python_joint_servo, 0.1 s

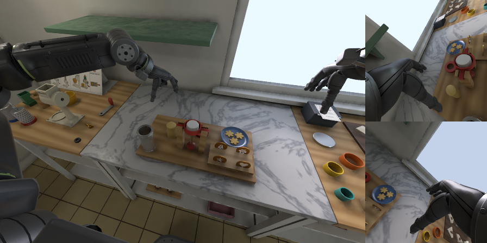R joints 142 57 -122 113 90 -69 54, 508 -239 1139, 0 0 -100, 100 0 0, 81, tips 13 -10 103, 18 89 104, 3 90 105, -11 90 102, -24 88 86. L joints 118 57 -109 106 100 -53 9, 532 190 1058, 0 0 -100, -77 63 0, 81, tips 13 11 103, 20 -89 104, 6 -90 105, -8 -33 56, -18 -33 50. Torso joints 688. Base. Head 14 46. Camera 132 20 1359, 68 17 -72, 25 -97 0
right.servo_j([2.480, 0.991, -2.126, 1.965, 1.578, -1.210, 0.934])
right.gripper.move(0.081)
right.move_thumb(0.013, -0.010, 0.103)
right.move_index(0.018, 0.089, 0.104)
right.move_middle(0.003, 0.090, 0.105)
right.move_ring(-0.011, 0.090, 0.102)
right.move_little(-0.024, 0.088, 0.086)
left.servo_j([2.054, 1.002, -1.906, 1.859, 1.741, -0.931, 0.158])
left.gripper.move(0.081)
left.move_thumb(0.013, 0.011, 0.103)
left.move_index(0.020, -0.089, 0.104)
left.move_middle(0.006, -0.090, 0.105)
left.move_ring(-0.008, -0.033, 0.056)
left.move_little(-0.018, -0.033, 0.050)
torso.move(0.688)
base.move(0.000, 0.000, 0.000)
head.move(0.251, 0.796)

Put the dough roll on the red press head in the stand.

left.servo_j([2.042, 1.001, -1.905, 1.855, 1.747, -0.923, 0.134])
left.move_thumb(0.013, 0.009, 0.104)
left.move_index(0.020, -0.087, 0.105)
left.move_middle(0.006, -0.088, 0.105)
left.move_ring(-0.008, -0.033, 0.055)
left.move_little(-0.017, -0.033, 0.051)
